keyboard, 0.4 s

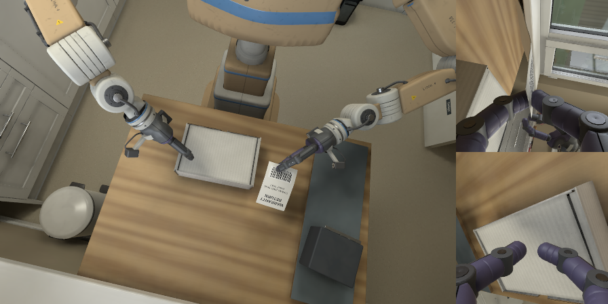R -83 586 166, 50 82 -28, -62 57 54, 10, tips 0 -13 146, 0 13 146. L 160 565 127, -83 20 -52, -7 -97 -25, 0, tips 0 5 145, 0 -6 146. Base. Camera 1547, 4 96 28, 100 -5 0

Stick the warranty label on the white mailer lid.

L> a80 f4 w53 q3
